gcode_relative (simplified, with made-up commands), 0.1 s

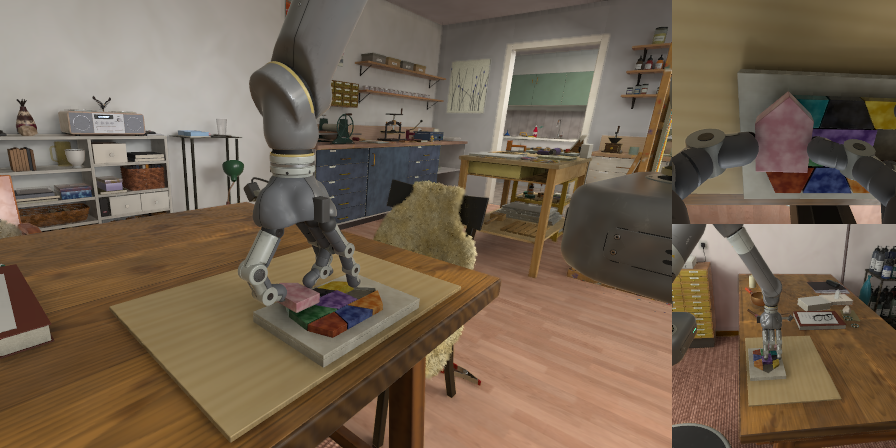R 460 258 824, 0 -4 -100, 11 -99 4, 37, tips 0 -32 158, 30 97 175, 0 28 160, -30 98 175. Camera 42 543 1070, 73 -63 -27, -64 -77 4

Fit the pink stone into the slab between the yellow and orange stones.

G91 G1 X-1.1 Y-15.6 Z-0.1 A0.1 B0.0 C-11.4 S21.7
